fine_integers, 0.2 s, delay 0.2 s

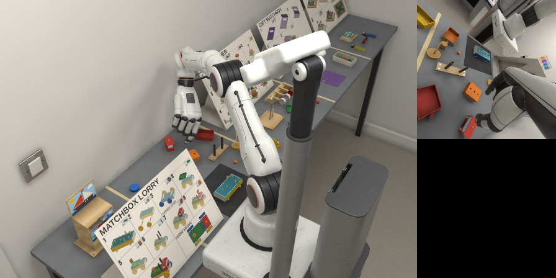R 584 -252 111, 27 21 -94, -82 57 -11, 39, tips 21 24 177, 21 109 178, 9 62 106, -14 57 94, -31 55 84. Base. Camera -308 801 1279, 44 -61 -66, -82 -57 -2
58381,-25220,11099,-13195,24625,880,3939,2149,2449,17665,2134,10870,17802,924,6166,10557,-1420,5699,9391,-3052,5521,8413,0,0,0

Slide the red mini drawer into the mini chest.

60372,-31933,9507,-9355,26035,734,3949,2076,2446,17664,2140,10926,17798,925,6167,10568,-1415,5682,9330,-3020,5524,8427,0,-2,1
